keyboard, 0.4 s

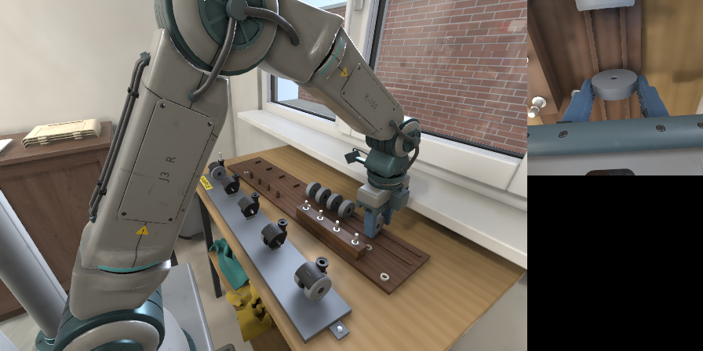R 251 365 432, 11 99 7, 82 -13 55, 49. Camera 407, -1 47 88, 100 3 0

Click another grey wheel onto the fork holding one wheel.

> a52 r46 s17 e1 x13
